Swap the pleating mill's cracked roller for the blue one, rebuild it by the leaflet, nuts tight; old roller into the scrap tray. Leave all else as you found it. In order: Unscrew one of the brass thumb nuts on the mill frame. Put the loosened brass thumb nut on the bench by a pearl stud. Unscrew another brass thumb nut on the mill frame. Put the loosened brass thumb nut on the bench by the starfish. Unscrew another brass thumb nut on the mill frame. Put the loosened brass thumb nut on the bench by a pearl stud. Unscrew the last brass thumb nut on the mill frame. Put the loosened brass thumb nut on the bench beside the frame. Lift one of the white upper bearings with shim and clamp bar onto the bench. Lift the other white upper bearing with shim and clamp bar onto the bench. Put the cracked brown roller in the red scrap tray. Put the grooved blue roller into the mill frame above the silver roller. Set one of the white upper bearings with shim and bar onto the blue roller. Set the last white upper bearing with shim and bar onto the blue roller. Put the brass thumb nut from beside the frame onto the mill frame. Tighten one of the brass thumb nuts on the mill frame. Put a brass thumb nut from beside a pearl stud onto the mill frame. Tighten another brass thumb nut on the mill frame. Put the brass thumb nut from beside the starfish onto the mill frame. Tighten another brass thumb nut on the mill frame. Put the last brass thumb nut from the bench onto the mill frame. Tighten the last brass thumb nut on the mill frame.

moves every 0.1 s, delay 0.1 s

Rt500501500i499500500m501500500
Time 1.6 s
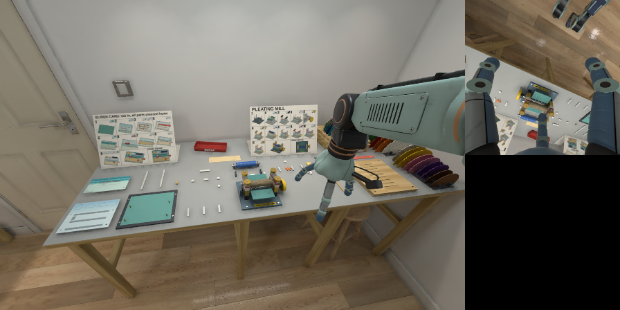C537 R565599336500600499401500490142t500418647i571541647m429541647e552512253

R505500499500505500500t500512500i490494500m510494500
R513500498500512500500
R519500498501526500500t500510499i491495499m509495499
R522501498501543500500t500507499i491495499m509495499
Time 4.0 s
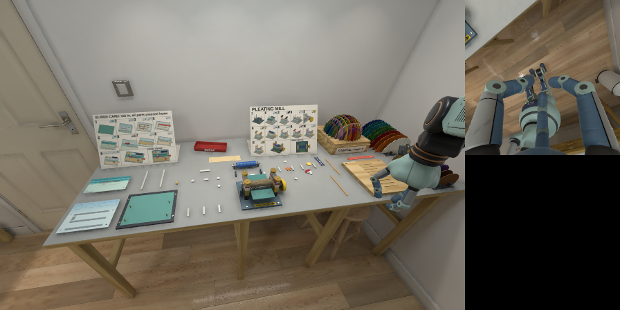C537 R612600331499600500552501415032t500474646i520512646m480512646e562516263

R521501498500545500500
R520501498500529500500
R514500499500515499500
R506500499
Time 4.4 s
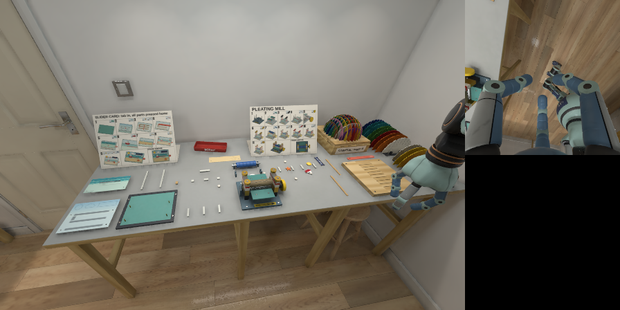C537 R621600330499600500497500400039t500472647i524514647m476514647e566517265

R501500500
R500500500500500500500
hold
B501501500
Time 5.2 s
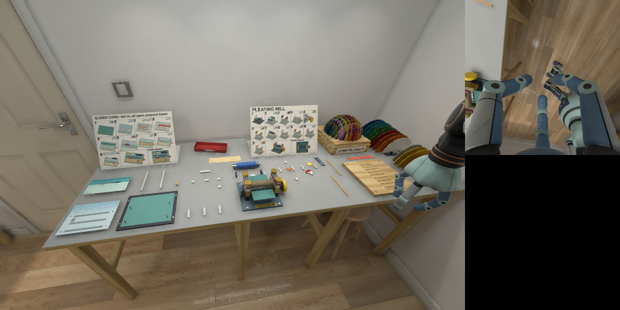C537 R622601330500600500495500400039t500472647i524514647m476514647e567517265

B514517494
B517520492
B519522491
B521525490
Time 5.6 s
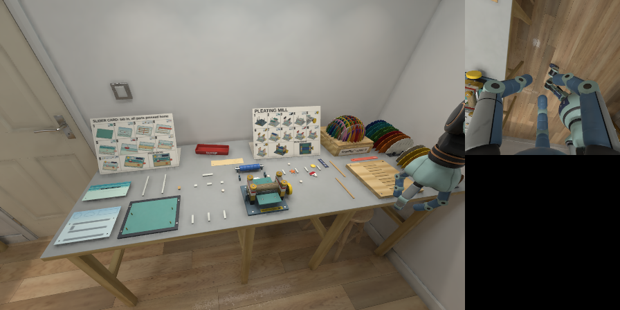C537 R622600330500600500495500400039t500472647i524514647m476514647e568517265

B522528490
B524530489
B527532488
B528534487
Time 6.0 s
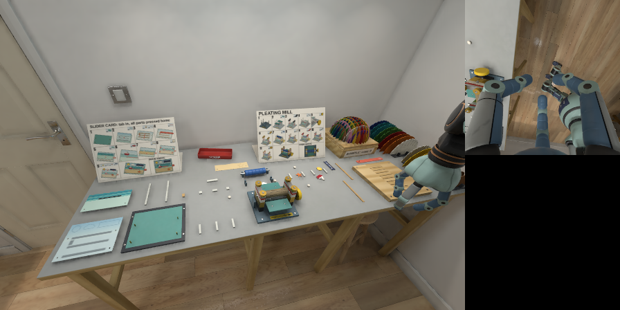C537 R622600330500600501495501400039t500472647i524514647m476514647e569517265

B529535486
B531537485
B531537486
B532539486
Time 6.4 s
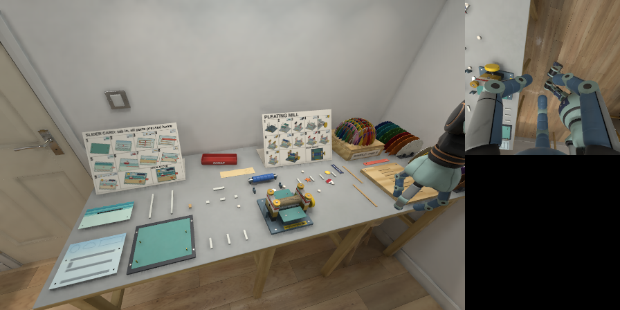C537 R622600330500600500495500400039t500472647i524514647m476514647e569517264

B532539485
B533539485
B533539485
B532538485
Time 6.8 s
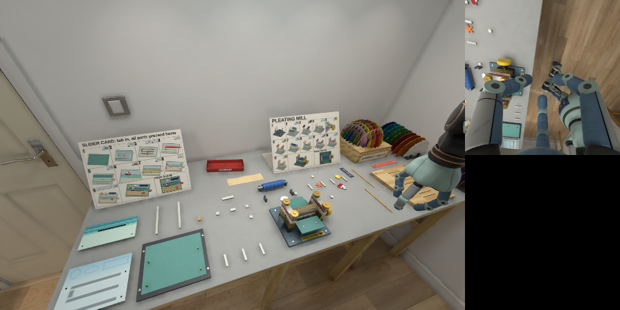C537 R622600330500600500495500400039t500472647i524514647m476514647e567517266

B531537485
B530536486
B529535487
B527533487
